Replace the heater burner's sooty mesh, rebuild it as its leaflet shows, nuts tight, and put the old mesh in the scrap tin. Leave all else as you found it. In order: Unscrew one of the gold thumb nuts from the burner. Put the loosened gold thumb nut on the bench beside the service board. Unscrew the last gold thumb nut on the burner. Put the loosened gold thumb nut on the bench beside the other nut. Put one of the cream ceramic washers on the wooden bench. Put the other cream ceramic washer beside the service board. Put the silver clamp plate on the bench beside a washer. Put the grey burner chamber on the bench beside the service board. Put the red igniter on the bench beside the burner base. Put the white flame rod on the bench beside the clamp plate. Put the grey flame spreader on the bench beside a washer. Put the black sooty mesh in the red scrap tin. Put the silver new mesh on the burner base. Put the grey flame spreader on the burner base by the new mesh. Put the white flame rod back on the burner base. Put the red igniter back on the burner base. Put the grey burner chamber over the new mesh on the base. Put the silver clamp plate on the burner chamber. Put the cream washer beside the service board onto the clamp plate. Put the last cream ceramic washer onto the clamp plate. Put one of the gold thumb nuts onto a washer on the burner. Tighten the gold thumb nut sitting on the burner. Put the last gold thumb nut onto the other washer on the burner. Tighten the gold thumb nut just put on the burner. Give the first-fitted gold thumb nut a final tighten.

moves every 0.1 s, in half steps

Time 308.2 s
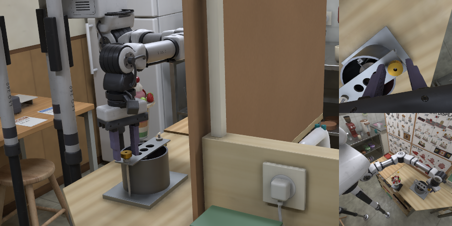C517 R473610519499600499419498441039e516558599

R500500500500500500461
hold
hold
hold
hold
hold
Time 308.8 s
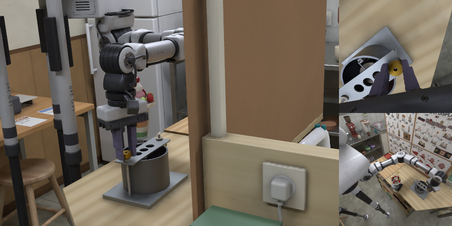C517 R473610519499600499419498441024e516558599

hold
hold
R500500500500492500500
R500500500500456500500
R500500500500418500500
R500500500500398500500
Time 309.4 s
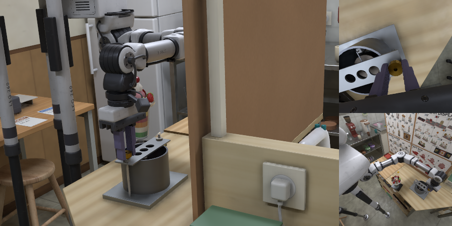C517 R473610519499600499448499415024e516557599

R500500500500394500500
R500500498500392500500
R500500498500392502500
R500500498498392502500
R500500498498392500500
